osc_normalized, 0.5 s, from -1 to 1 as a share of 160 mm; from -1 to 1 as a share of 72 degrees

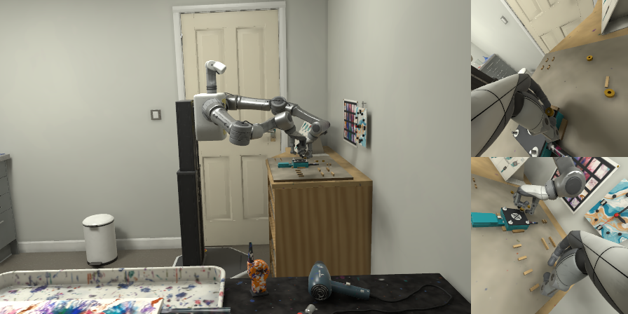R 549 -247 1024, 0 0 -100, 80 59 0, 6, tips 17 35 122, 18 67 124, 7 47 80, -10 44 71. L 629 37 942, 0 1 -100, 77 -64 0, 10, tips 17 -32 122, 18 -69 124, 7 -47 80, -11 -43 71. Base. Camera 313 -2492 1437, -5 98 -18, 100 4 -4

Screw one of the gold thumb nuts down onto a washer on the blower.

[0.000, 0.000, 0.000, 0.000, 0.000, 0.000, 0.88, 0.000, 0.000, 0.000, 0.000, 0.000, 0.000, 0.000, 0.000, 0.000, 0.000, 0.000, 0.000, 0.016, 0.010, 0.001, -0.005, 0.000, 0.809, 0.79, 0.000, 0.000, 0.000, 0.000, 0.000, 0.000, 0.000, 0.000, 0.000, 0.000, 0.000, 0.000, 0.000, 0.000, 0.000]
